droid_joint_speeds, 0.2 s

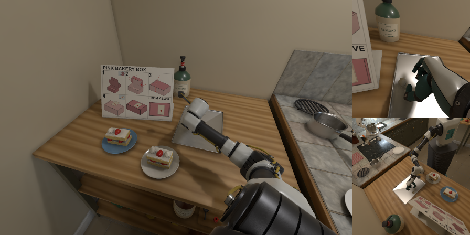R joints 6 53 95 15 -71 96, 481 -592 912, 43 5 -90, 18 -98 3, 24, tips 16 20 107, 16 74 108, 6 44 74, -10 40 66, -22 39 60. Torso joints 335. Base. Head -45 37. Camera 72 -67 1446, 54 -55 -63, -70 -71 3

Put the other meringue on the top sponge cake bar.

[0.47, -0.54, -0.56, -0.39, 0.17, -0.41, 0.75, 0.000, 0.000, 0.000, 0.000, 0.000, 0.000, 0.000, 0.000, 0.000, 0.000, 0.000, 0.000, 0.000, 0.000, 0.000, 0.000, 0.000, 0.000, 0.00, 0.00, 0.00]
